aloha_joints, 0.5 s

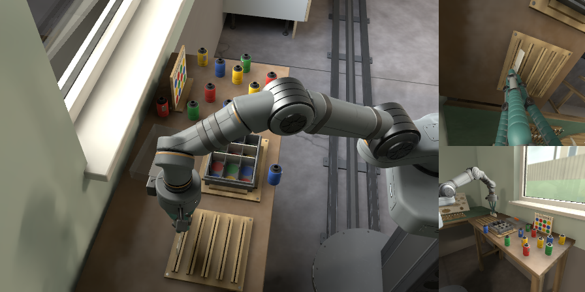R joints -20 -2 56 65 -19 68 34, 650 238 83, 1 0 -100, -49 -87 -1, 7. Torso joints 740. Base. Camera 473 742 1046, 11 -63 -77, -98 -19 1
[-0.354, -0.042, 0.979, 1.135, -0.333, 1.192, 0.588, 0.06, 0.740, 0.000, 0.000, 0.000]

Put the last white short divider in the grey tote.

[-0.214, -0.097, 0.742, 1.509, -0.280, 1.028, 0.096, 0.00, 0.740, 0.000, 0.000, 0.000]
